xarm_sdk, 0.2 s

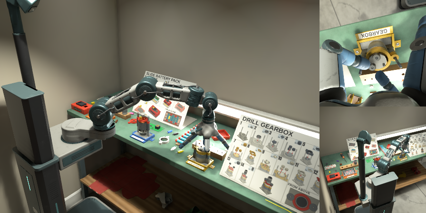R 396 -591 76, 0 0 -100, 83 56 0, 22, tips 0 -20 127, 119 0 142, 0 20 128, -119 0 142. Base. Camera -574 -1098 791, 70 58 -41, 64 -77 1
arm.set_servo_cartesian([395.9, -590.5, 76.0, 179.9, 0.2, 124.3])
arm.set_gripper_position(114)
arm.move_thumb(0.0, -20.2, 127.3)
arm.move_index(119.4, 0.0, 142.3)
arm.move_middle(0.0, 20.4, 127.7)
arm.move_ring(-119.0, 0.0, 142.3)
base.move(0.0, 0.0, 0.0)

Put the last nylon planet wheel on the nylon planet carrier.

arm.set_servo_cartesian([395.5, -590.3, 82.1, 179.9, 0.2, 124.3])
arm.set_gripper_position(113)
arm.move_thumb(0.0, -20.3, 127.2)
arm.move_index(123.3, 0.0, 138.8)
arm.move_middle(0.0, 20.6, 127.6)
arm.move_ring(-123.4, 0.0, 138.8)
